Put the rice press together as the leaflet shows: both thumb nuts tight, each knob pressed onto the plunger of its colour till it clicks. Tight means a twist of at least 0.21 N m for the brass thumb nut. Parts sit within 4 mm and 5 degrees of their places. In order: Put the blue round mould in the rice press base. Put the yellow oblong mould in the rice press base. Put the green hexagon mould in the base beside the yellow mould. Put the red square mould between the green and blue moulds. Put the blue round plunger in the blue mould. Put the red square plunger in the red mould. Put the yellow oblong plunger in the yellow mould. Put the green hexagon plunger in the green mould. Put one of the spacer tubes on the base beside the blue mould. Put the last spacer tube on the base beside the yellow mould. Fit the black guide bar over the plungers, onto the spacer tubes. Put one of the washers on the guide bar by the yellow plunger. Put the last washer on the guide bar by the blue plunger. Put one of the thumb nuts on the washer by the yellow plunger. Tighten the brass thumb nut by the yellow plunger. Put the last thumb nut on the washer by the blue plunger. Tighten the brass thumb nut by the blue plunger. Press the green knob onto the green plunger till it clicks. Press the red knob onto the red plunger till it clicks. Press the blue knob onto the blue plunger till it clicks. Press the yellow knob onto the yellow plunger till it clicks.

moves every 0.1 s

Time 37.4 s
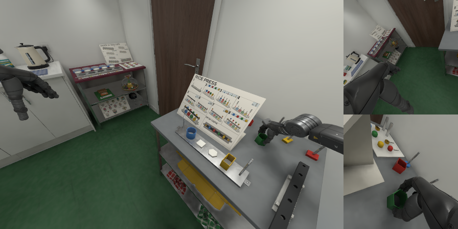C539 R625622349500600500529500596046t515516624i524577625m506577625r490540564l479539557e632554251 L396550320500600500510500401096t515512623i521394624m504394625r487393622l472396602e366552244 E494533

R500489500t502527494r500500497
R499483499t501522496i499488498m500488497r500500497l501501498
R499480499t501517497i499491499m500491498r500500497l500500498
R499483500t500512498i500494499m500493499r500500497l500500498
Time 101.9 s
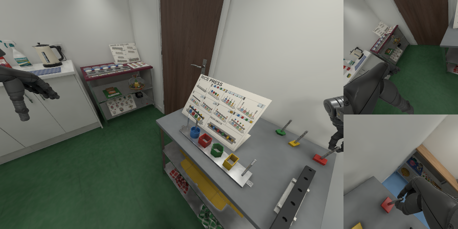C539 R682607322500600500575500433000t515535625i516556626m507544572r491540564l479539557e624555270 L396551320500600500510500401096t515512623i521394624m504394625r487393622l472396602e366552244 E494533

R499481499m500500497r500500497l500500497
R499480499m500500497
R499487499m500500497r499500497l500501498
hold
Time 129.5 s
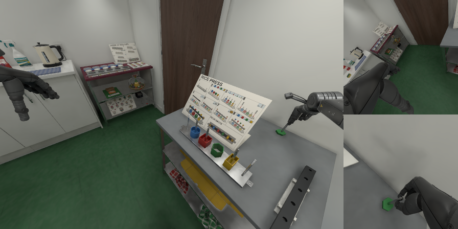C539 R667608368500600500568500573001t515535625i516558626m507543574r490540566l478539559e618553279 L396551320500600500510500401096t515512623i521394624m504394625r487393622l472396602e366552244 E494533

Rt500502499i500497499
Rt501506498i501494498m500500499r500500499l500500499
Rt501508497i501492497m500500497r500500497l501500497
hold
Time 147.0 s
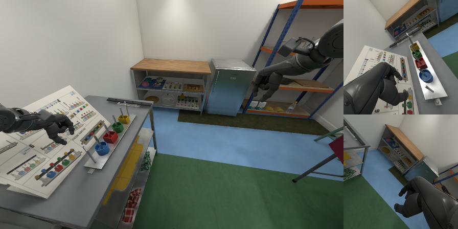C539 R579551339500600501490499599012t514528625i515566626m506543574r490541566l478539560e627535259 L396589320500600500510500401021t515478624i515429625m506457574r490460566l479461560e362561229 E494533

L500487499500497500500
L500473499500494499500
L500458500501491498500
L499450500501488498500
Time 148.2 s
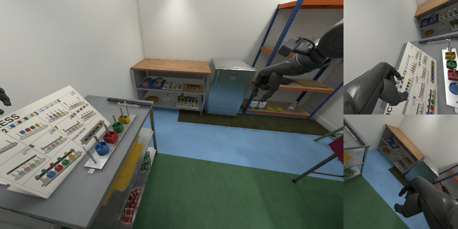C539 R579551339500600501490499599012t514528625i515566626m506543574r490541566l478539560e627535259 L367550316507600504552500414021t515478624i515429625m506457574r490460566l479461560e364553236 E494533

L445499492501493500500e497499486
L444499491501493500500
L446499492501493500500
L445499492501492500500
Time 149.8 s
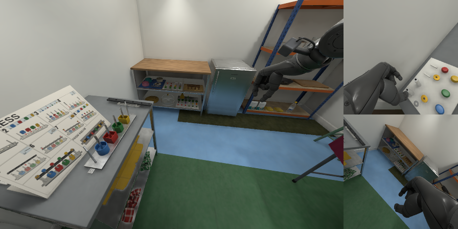C539 R580551339500600501490499599012t514528625i515566626m506543574r490541566l478539560e627535259 L301586307508599514588500452021t515478624i515429625m506457574r490460566l479461560e362558227 E494533

L496547498502491500500
L490538497501493500500
L487529497
L489518498
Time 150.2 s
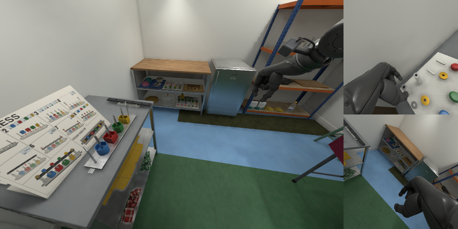C539 R579551339500600501490499599012t514528625i515566626m506543574r490541566l478539560e627535259 L297601306507599515591500459021t515478624i515429625m506457574r490460566l479461560e362561225 E494533

L494508499
L498501499
hold
L501498499500499500500
L501499500
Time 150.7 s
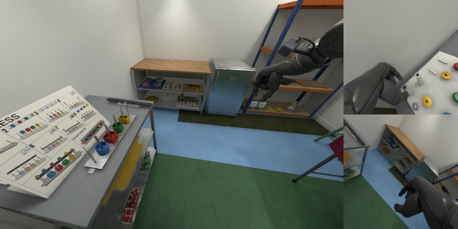C539 R579551339500600501490499599012t514528625i515566626m506543574r490541566l478539560e627535259 L295603306507599516591500459021t515478624i515429625m506457574r490460566l479461560e362562226 E494533

L501499500
hold
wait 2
L502497500
hold
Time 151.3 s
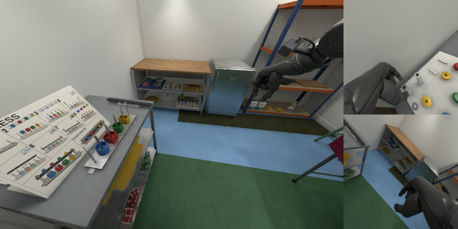C539 R580551339500600501490499599012t514528625i515566626m506543574r490541566l478539560e627535259 L295603306507599515591500460021t515478624i515429625m506457574r490460566l479461560e362562226 E494533

hold
hold
L501508499501504500500
L500516498501506500500
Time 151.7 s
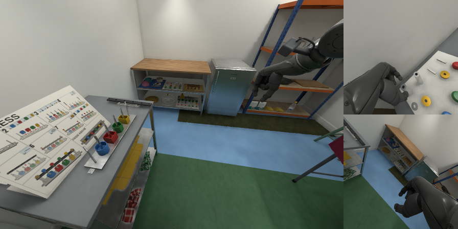C539 R579551339500600501490499599012t514528625i515566626m506543574r490541566l478539560e627535259 L295604306508598516591500458021t515478624i515429625m506457574r490460566l479461560e362562226 E494533

L500518498500504500500
L501514499500502500500
L502507500
hold
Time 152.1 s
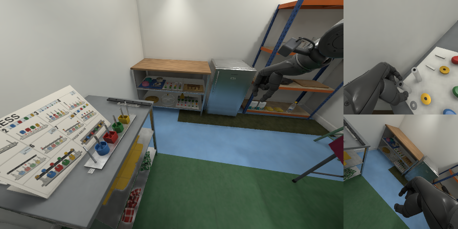C539 R579551339500600501490499599012t514528625i515566626m506543574r490541566l478539560e627535259 L295611306508598516589500454021t515478624i515429625m506457574r490460566l479461560e362563225 E494533

hold
Lt500496500i500502500
Lt500494500i500505500
hold
Lt500495500i500505500
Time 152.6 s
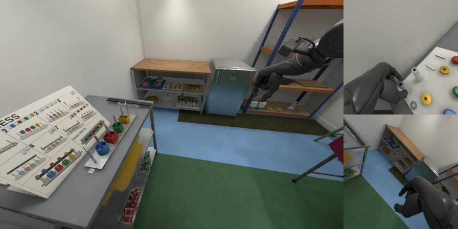C539 R580551339500600501490499599012t514528625i515566626m506543574r490541566l478539560e627535259 L295610306508598516589500454013t515473624i515433625m506457574r490460566l479461560e362563225 E494533

Lt500496500i500505500
Lt500496500i500505500
Lt499496500i500505500
Lt499496500i500505500
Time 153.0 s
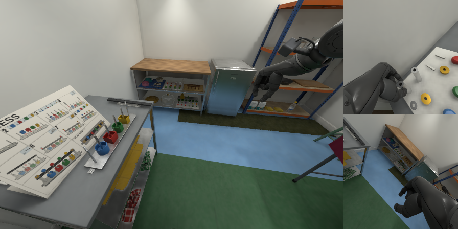C539 R579551339500600501490499599012t514528625i515566626m506543574r490541566l478539560e627535259 L295610306508598516589500454007t515469625i515438626m506457574r490460566l479461560e362563225 E494533

Lt500499499i500502499
Lt501494498i501506498m500500499r500500499l500500499
L500498500t501491497i501509497m500500497r500500497l500500497
L500490500i501508498l501500497
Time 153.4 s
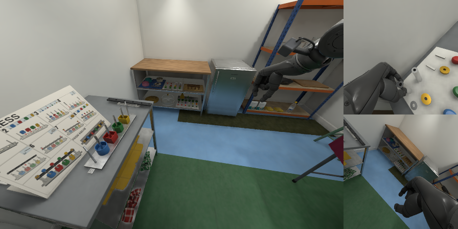C539 R580551339500600501490499599012t514528625i515566626m506543574r490541566l478539560e627535259 L295610306508598515589500454006t515468624i515439625m506456572r490460564l479461558e362563225 E494533

L501481500m500500497r500500497
L501475500m500500497r500500497l501499498
L502476499m500500497r500500497l500500498
L501485499m500500497r500500497l500500498
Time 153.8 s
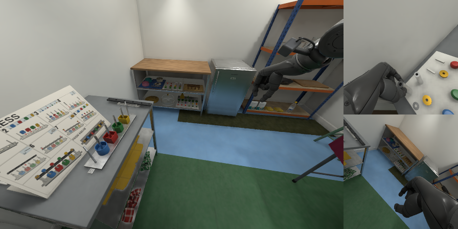C539 R579551339500600501490499599012t514528625i515566626m506543574r490541566l478539560e627535259 L295601306508598516589500454006t515468624i515439625m506456569r491460561l479460555e362561226 E494533

L501493500m500500497r500500497l500500498
hold
Lm500500497r500499498l500499498
hold
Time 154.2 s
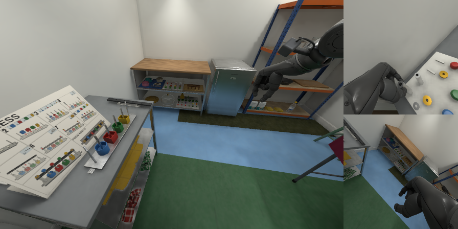C539 R580551339500600501490499599012t514528625i515566626m506543574r490541566l478539560e627535259 L295601306508598516589500454006t515468624i515439626m506456565r491460558l479460552e362561226 E494533

L507496500
L519492500m500499498r499499499l500499499
L524481499
L520465499
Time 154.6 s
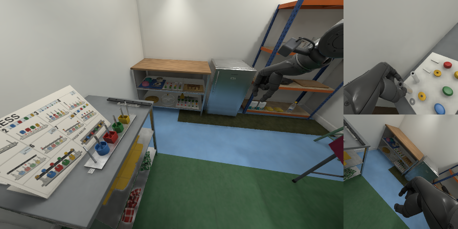C539 R580551339500600501490499599012t514528625i515566626m506543574r490541566l478539560e627535259 L302596306508598516589500454006t515468624i515439626m507455563r490459557l478459551e362559221 E494533

L513451499r500499499
L506445500500500500500
L502443500
L501442500
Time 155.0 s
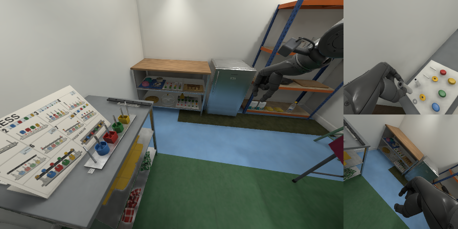C539 R579551339500600501490499599012t514528625i515566626m506543574r490541566l478539560e627535259 L304574306508598516589500454006t515468624i515439626m507455563r490458556l478459551e362557225 E494533

L502442500e504484529
L503443500500500501500
L507443500
L515445501
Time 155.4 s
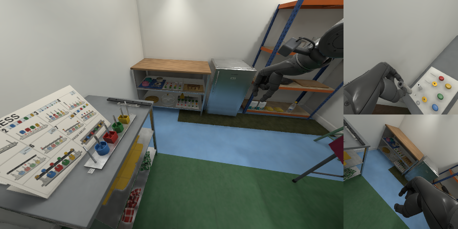C539 R580551339500600501490499599012t514528625i515566626m506543574r490541566l478539560e627535259 L305553306508598516589501454006t515468624i515439626m507455563r490458556l478459551e364550237 E494533

L527452502
L539462503
L549474504499500501500
L554486505
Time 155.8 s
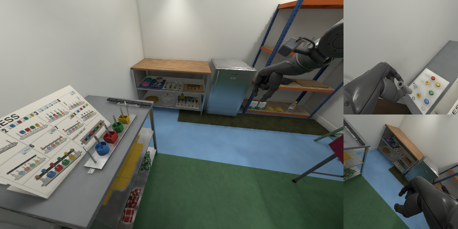C539 R579551339500600501490499599012t514528625i515566626m506543574r490541566l478539560e627535259 L322536307506599516589502454006t515468624i515439626m507455563r490458556l478459551e366545241 E494533

L557495505
L557499505e498507496
L558500504
L559499504e500499500
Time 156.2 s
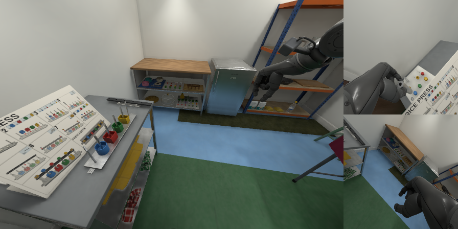C539 R580551339500600500490500599012t514528625i515566626m506543574r490541566l478539560e627535258 L343535309506599516589502454006t515468624i515439626m507455563r490458556l478459551e365548240 E494533

Re500498499 L558499505e500489496
Re500498499 L558499505e501480493
L558501505e502477493
L558501505e505474499
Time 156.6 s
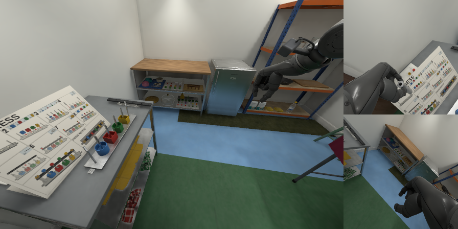C538 R579551340500600500490500599012t514528625i515566626m506543574r490541566l478539560e627534258 L369536312506599516589502454006t515468624i515439626m507455563r490458556l478459551e365541238 E494533

L558501504e507474503
L557500504e510472507
L557503505e511475511
L556509505500500500500e513478515
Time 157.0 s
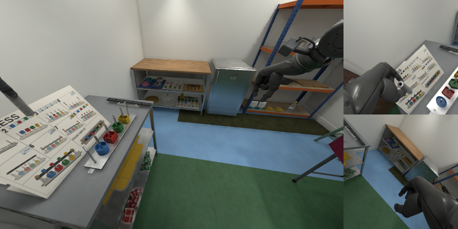C539 R579551339500600501490499599012t514528625i515566626m506543574r490541566l478539560e627534258 L393537314506599516589502454006t515468624i515439626m507455563r490458556l478459551e369530241 E494533

L551520504e511483513
L543532503e508486507
L530543502e505490501
L516550500e500500498
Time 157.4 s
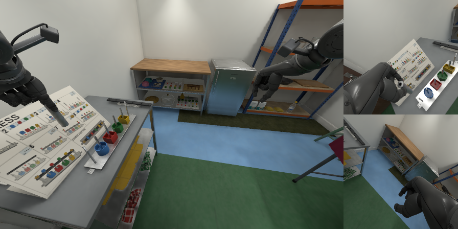C539 R579552339500600500490500599012t514528625i515566626m506543574r490541566l478539560e627534258 L409551316505599516589503455006t515468624i515439626m507455563r490458556l478459551e373524244 E494533

L507554499500501500500e496511500
L502553499e494517502
L500546499e494516501
L499534499
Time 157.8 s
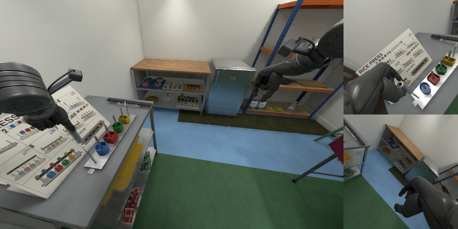C539 R579551339500600500490500599012t514528625i515566626m506543574r490541566l478539560e627534258 L410572316505599516589503454006t515468624i515439626m507455563r490458556l478459551e371529245 E494533

L499521499
L500508500
hold
L500499499
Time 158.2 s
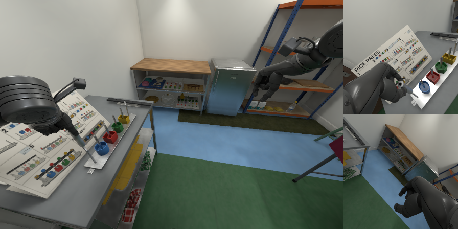C539 R579551339500600501490499599012t514528625i515566626m506543574r490541566l478539560e627534258 L410576316505599516589503454006t515468624i515439626m507455563r490458556l478459551e370532245 E494533

hold
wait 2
L499499499
L498499499
hold
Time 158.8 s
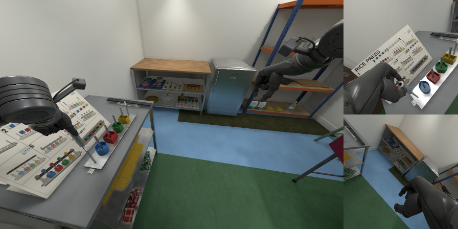C539 R579551339500600501490499599012t514528625i515566626m506543574r490541566l478539560e627534258 L410576315505599516589503454006t515468624i515439626m507455563r490458556l478459551e370532245 E494533

hold
hold
L500503499
L500506499500499501500t501493498i501509497r500499499
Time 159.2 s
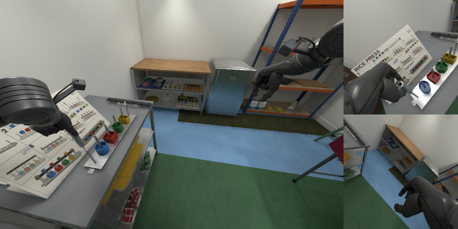C539 R579551339500600501490499599012t514528625i515566626m506543574r490541566l478539560e627534258 L410577315505599516589503454006t515468624i515439626m507455563r490458556l478459551e370532245 E494533

L500507499
L500506500
hold
hold
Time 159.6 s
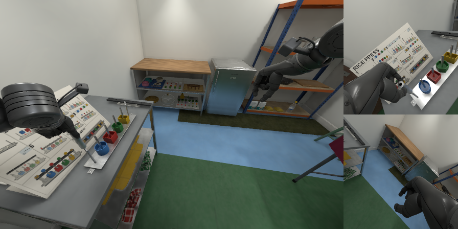C539 R579551339500600501490499599012t514528625i515566626m506543574r490541566l478539560e627534258 L410579316504599516589504455006t516469624i516440625m507455563r490457556l478459551e370533245 E494533

L500499499
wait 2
L500509499
L500519499
L499526499
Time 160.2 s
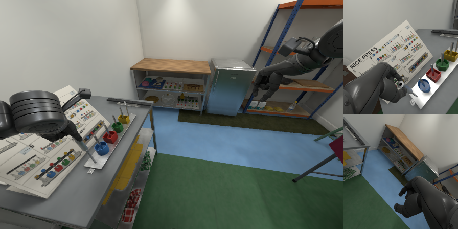C539 R579551339500600501490499599012t514528625i515566626m506543574r490541566l478539560e627534258 L410585315504599516589504455006t516469624i516440625m507455563r490457556l478459551e370534246 E494533

L499527500499501499500
L499527500e499507502
L499527499
L500527499
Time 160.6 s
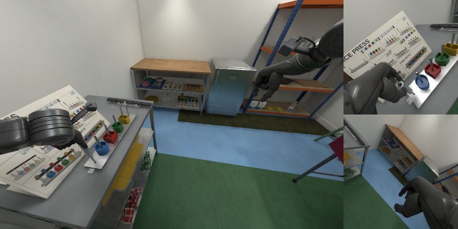C539 R579551339500600500490499599012t514528625i515566626m506543574r490541566l478539560e627534258 L409597315505599514589502454006t516469624i516440625m507455563r490457556l478459551e369538247 E494533

L500527499
L500526499500500499500
L499524499
L499517499
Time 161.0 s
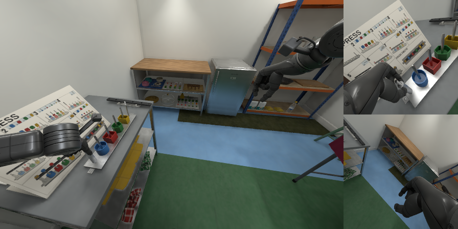C539 R579551339500600501490499599012t514528625i515566626m506543574r490541566l478539560e627534258 L409607315506599514589502454006t516469624i516440625m507455563r490457556l478459551e369542249 E494533

L500511499
L500505499
hold
hold
Lt501496499i501504499
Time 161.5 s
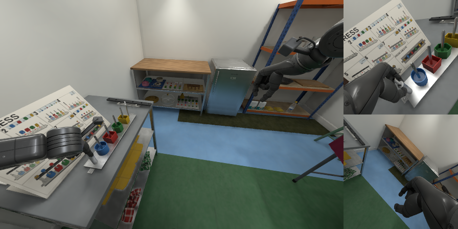C539 R579551339500600501490499599012t514528625i515566626m506543574r490541566l478539560e627534258 L409609315506599515589502454007t516469624i516439626m507455563r490457556l478459551e369544249 E494533

Lt499500500i500500501
Lt500501500i500499500
Lt500502500i500499499
Lt500502500i500498499
Lt500503500i500497500
L500499500t500505500i500493500m500501504r500501504l500501502
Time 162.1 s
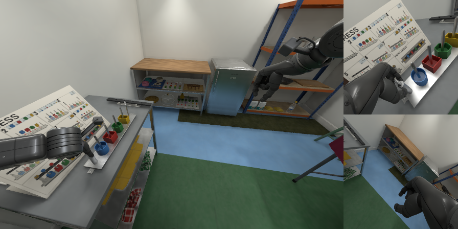C539 R579551339500600500490499599012t514528625i515566626m506543574r490541566l478539560e627534258 L409610315506599514589502454011t515472624i516436625m507455563r490457556l478459551e369544249 E494533

Lr500501503l500502505
Lm500501507r500502506l500501504
Li499498500m500500506r500501504
Lm500500506l501500502
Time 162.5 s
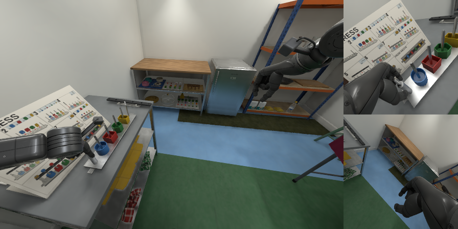C539 R579551339500600501490499599012t514528625i515566626m506543574r490541566l478539560e627534258 L409610316506599514589502454017t515476624i516431625m507457569r490459561l478460555e369544249 E494533

Lm500500503r500500502
Lm500500502r500500502l500500502
Lr500500502l500500502
Lr500500502
L500497499e501496501
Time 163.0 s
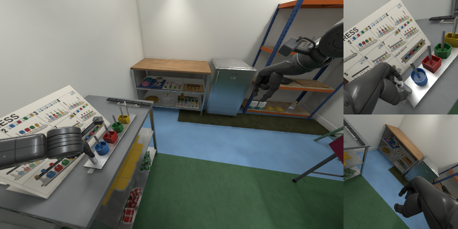C539 R579551339500600501490499599012t514528625i515566626m506543574r490541566l478539560e627534258 L409610316506599514589502454018t515476624i515430625m507457574r490459565l478460558e369544249 E494533

Re500498499 L500486499l500501501e501491498
L500472499r500500501
L500458499
L499448499
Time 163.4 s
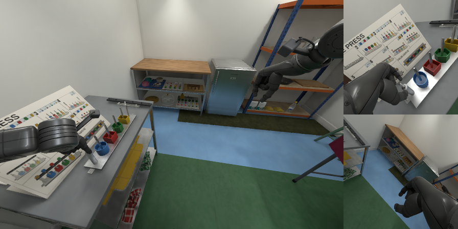C539 R579551339500600500490500599012t514528625i515566626m506543574r490541566l478539560e627534258 L410600316506599515589502454018t515476624i515430625m507457574r490459566l478461559e369540248 E494533

L499444499501500499500
L499444499502500499500e501482490
L499444499502500499500e503480492
L498444500502500499500e503482493
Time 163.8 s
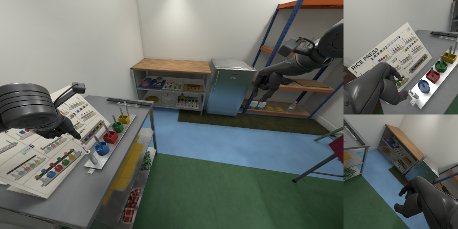C539 R579551339500600500490499599012t514528625i515566626m506543574r490541566l478539560e627534258 L409577315507598517589502454018t515476624i515430625m507457574r490459566l478461560e369533243 E494533

L492445500502500498500e502486491
L483449500502500498500t499502500i500498500e499492488
L470457500502500499500e495499483
L459467501502500499500t500502500e492505480
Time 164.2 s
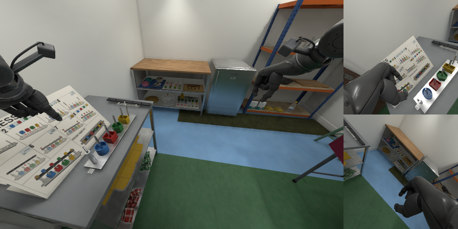C539 R579551339500600501490499599012t514528625i515566626m506543574r490541566l478539560e627534258 L402555316509598520589501454020t515477624i515428625m507457574r490459566l478461560e368529238 E494533

L451480502502500499500
L446489502502500499500
L444496502
L444499502502500500500
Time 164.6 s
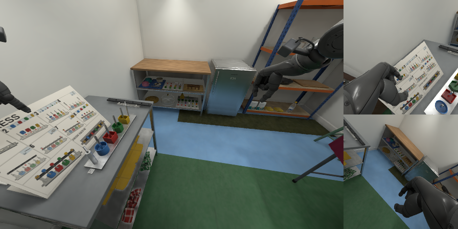C538 R579551340500600501490499599012t514528625i515566626m506543574r490541566l478539560e627534258 L381550317511597521589500454021t515478624i515428625m507457574r490459566l478461560e365535230 E494533

L445500503502499500500
L445500502502499500500
L445499502502500500500e497508489
Re500503502 L446499502502500500500e499503493
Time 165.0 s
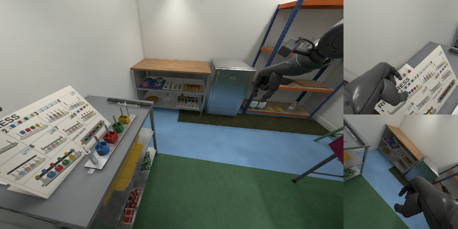C538 R579551340500600501490499599012t514528625i515566626m506543574r490541566l478539560e627534258 L358550318512596523589500454021t515478624i515428625m507457574r490459566l478461560e363541226 E494533

L446499503
L446499503502499500500
L445499503
L446500503502500500500
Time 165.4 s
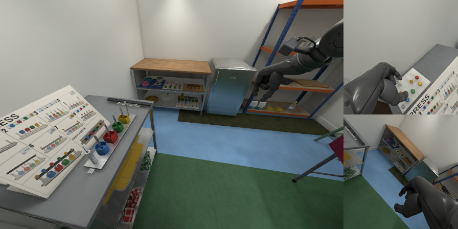C539 R579551339500600501490499599012t514528625i515566626m506543574r490541566l478539560e627534258 L335550319513596525589500454021t515478624i515428625m507457574r490459566l478461560e363540226 E494533

L446504503502500500500
L449511503502500499500
L456523503
L464534503503499500500e500505506
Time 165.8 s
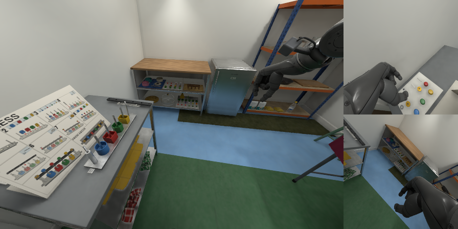C539 R580551339500600501490499599012t514528625i515566626m506543574r490541566l478539560e627534258 L313555320515595527589499453021t515478624i515428625m507457574r490459566l478461560e365539232 E494533

L475545501503499500500
L487550500503500499500
L496553500503500499500
L500554500
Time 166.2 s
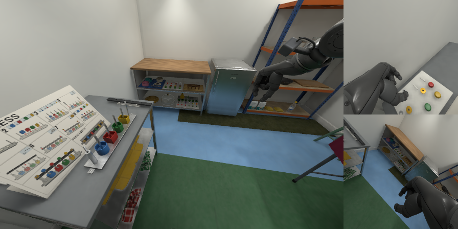C539 R580551339500600501490499599012t514528625i515566626m506543574r490541566l478539560e627535258 L306573320516594530589500454021t515478624i515428625m507457574r490459566l478461560e363546230 E494533

L501554500502500499500
L499552500502500499500
L489539499502500499500
L480524499
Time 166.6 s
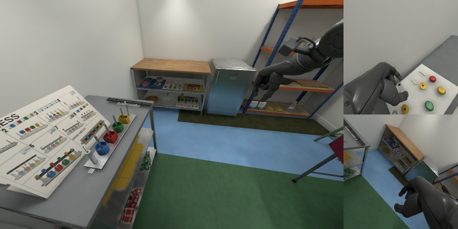C539 R580551339500600501490499599012t514528625i515566626m506543574r490541566l478539560e627535258 L304597320517593533589500454021t515478624i515428625m507457574r490459566l478461560e362552228 E494533

L479515499
L485512500
L492507500
hold
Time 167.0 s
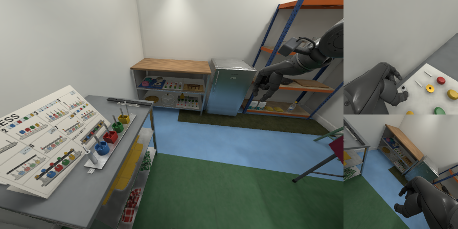C539 R580551339500600501490499599012t514528625i515566626m506543574r490541566l478539560e627535258 L297603320517593533589500454021t515478624i515428625m507457574r490459566l478461560e364554235 E494533

hold
hold
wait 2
L502498500
hold
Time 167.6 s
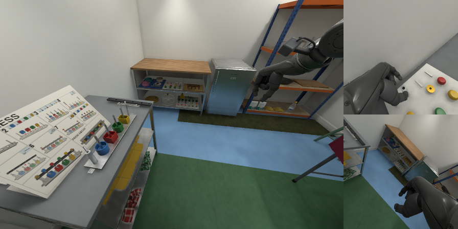C539 R580551339500600501490499599012t514528625i515566626m506543574r490541566l478539560e627534258 L297603320517593533589500454021t515478624i515428625m507457574r490459566l478461560e364554235 E494533

hold
hold
L502507498
L502516498501499500500e499502498
